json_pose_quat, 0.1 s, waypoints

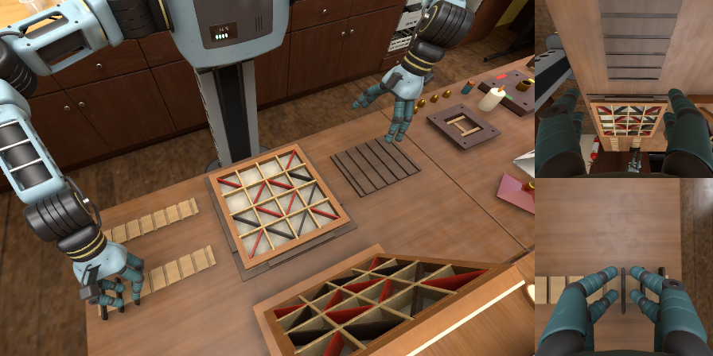R 550 -448 53, 39 0 -92, -1 -100 0, 15, tips 19 -16 131, 19 16 131, -19 16 131, -19 -16 131. L 448 231 172, 0 -30 -95, 100 0 0, 112, tips 19 66 131, 19 -66 131, -19 -66 131, -19 66 131. Base. Camera 767 -214 622, -51 22 -83, 42 91 -1
{"right": {"position": [0.550, -0.448, 0.053], "rotation": [0.001, 0.980, -0.003, 0.200], "gripper": 0.015, "thumb": [0.019, -0.016, 0.131], "index": [0.019, 0.016, 0.131], "middle": [-0.019, 0.016, 0.131], "ring": [-0.019, -0.016, 0.131]}, "left": {"position": [0.448, 0.231, 0.172], "rotation": [0.106, 0.700, 0.698, -0.107], "gripper": 0.112, "thumb": [0.019, 0.066, 0.131], "index": [0.019, -0.066, 0.131], "middle": [-0.019, -0.066, 0.131], "ring": [-0.019, 0.066, 0.131]}, "base": [0.000, 0.000, 0.000]}

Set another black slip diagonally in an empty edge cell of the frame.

{"right": {"position": [0.550, -0.447, 0.053], "thumb": [0.019, -0.015, 0.132], "index": [0.019, 0.015, 0.131]}, "left": {"position": [0.448, 0.232, 0.172], "rotation": [0.103, 0.700, 0.698, -0.107]}, "base": [0.000, 0.000, 0.001]}
